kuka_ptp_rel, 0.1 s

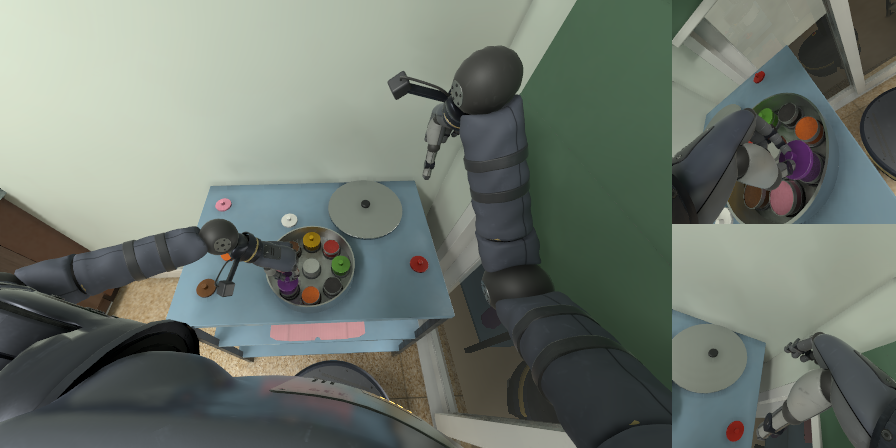R joints 52 1 -29 103 8 -115 32, 573 -53 372, 0 0 -100, 100 0 0, 96, tips 15 -12 123, 21 106 124, 4 106 125, -13 107 122, -28 104 102. L joints 1 64 -36 121 70 -45 -35, 338 216 93, 0 0 -100, -36 93 0, 0, tips 14 -37 123, 17 -59 125, 6 -45 63, -10 -43 56, -22 -42 51. Torso joints 839. Base. Camera 119 20 719, 55 15 -82, 27 -96 0

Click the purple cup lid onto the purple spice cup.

R: PTP_REL {A1 0.00, A2 -0.02, A3 -0.03, A4 0.05, A5 -0.02, A6 -0.05, A7 0.02}
L: PTP_REL {A1 -0.06, A2 0.06, A3 0.02, A4 0.03, A5 0.02, A6 0.07, A7 -0.02}
